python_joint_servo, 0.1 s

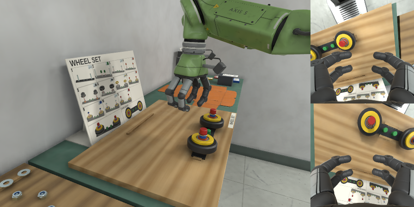R joints 1 -32 76 62 50 -134 -61, 437 -204 183, 0 0 -100, -33 94 0, 46, tips 18 -31 131, 18 31 131, -18 31 131, -18 -31 131. L joints -25 -47 87 63 47 -129 -39, 371 62 187, 0 0 -100, 35 94 0, 45, tips 18 31 131, 18 -31 131, -18 -31 131, -18 31 131. Torso joints 819. Base. Camera 246 611 387, 36 -87 -33, -92 -39 4
right.servo_j([0.017, -0.561, 1.326, 1.080, 0.868, -2.341, -1.057])
right.gripper.move(0.046)
right.move_thumb(0.018, -0.031, 0.131)
right.move_index(0.018, 0.031, 0.131)
right.move_middle(-0.018, 0.031, 0.131)
right.move_ring(-0.018, -0.031, 0.131)
left.servo_j([-0.438, -0.812, 1.513, 1.100, 0.812, -2.259, -0.681])
left.gripper.move(0.045)
left.move_thumb(0.018, 0.031, 0.131)
left.move_index(0.018, -0.031, 0.131)
left.move_middle(-0.018, -0.031, 0.131)
left.move_ring(-0.018, 0.031, 0.131)
torso.move(0.819)
base.move(0.000, 0.000, 0.000)

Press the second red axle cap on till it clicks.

finish()
